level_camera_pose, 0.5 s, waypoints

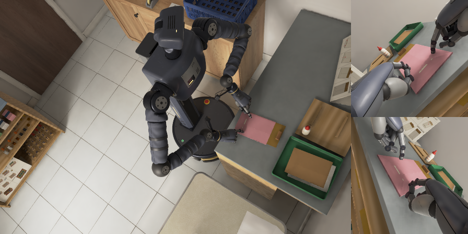R -80 1656 511, 19 98 3, 97 -19 12, 0, tips 33 78 94, 29 109 122, 5 40 64, -10 38 59, -22 37 54. L 0 1633 667, 14 98 -16, -66 21 72, 0, tips 33 -78 94, 29 -108 122, 6 -40 64, -10 -37 59, -22 -38 54. Base. Camera 2454, -23 90 37, 97 25 0
R480914378519598503597481512000t500500500i500500500m500500500r500500500l500500500 L500908417514598484434521572000t500500500i500500500m500500500r500500500l500500500 B500500500

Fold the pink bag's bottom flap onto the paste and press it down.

R480915377517599502598483512000i500493503l501500501 L501908417513598485435520573000t500500501i500498499m500501500r500499499
